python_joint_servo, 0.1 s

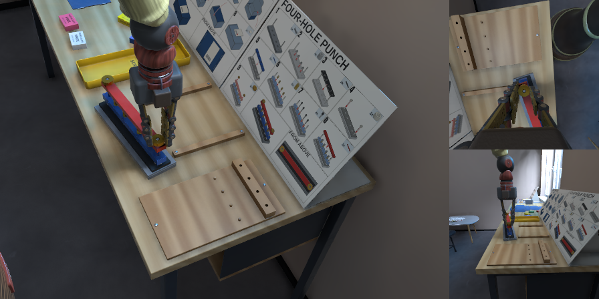R joints -23 36 41 80 0 22 122, 551 219 108, 0 0 -100, -99 17 0, 25. Torso joints 404. Camera 264 -408 869, 39 52 -76, 85 -51 9
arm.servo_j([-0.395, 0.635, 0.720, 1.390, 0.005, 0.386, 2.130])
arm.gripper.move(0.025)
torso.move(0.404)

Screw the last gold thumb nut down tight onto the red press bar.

arm.servo_j([-0.395, 0.636, 0.721, 1.390, -0.002, 0.387, 2.598])
arm.gripper.move(0.039)
